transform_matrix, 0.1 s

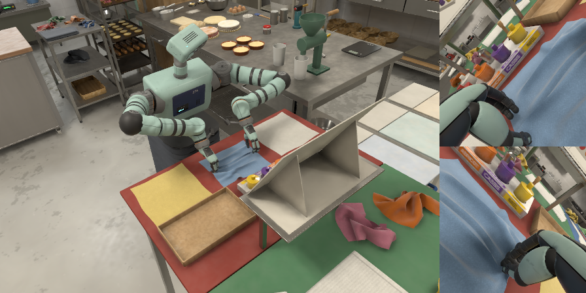R 478 -112 854, -1 1 -100, 100 -7 -1, 0, tips 14 40 102, 20 44 105, 6 44 105. L 487 98 867, -1 0 -100, -100 7 1, 32, tips 13 -17 105, 18 -62 105, 3 -61 105. Base. Camera 1391 -661 1828, -66 43 -62, 59 80 -7
right matrix: 0.070 0.998 -0.010 0.478 0.998 -0.070 0.006 -0.112 0.005 -0.011 -1.000 0.854; gripper: 0.000; thumb: 0.014 0.040 0.102; index: 0.020 0.044 0.105; middle: 0.006 0.044 0.105
left matrix: -0.071 -0.997 -0.007 0.487 -0.997 0.071 0.001 0.098 -0.001 0.007 -1.000 0.867; gripper: 0.032; thumb: 0.013 -0.017 0.105; index: 0.018 -0.062 0.105; middle: 0.003 -0.061 0.105
base: 0.000 0.000 0.000

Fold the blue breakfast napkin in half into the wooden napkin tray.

right matrix: 0.069 0.998 -0.010 0.478 0.998 -0.069 0.006 -0.112 0.005 -0.011 -1.000 0.853; thumb: 0.017 0.063 0.088; index: 0.016 0.024 0.094; middle: 0.004 0.034 0.100
left matrix: -0.071 -0.997 0.000 0.488 -0.997 0.071 0.000 0.097 0.000 0.000 -1.000 0.862; thumb: 0.012 -0.016 0.105
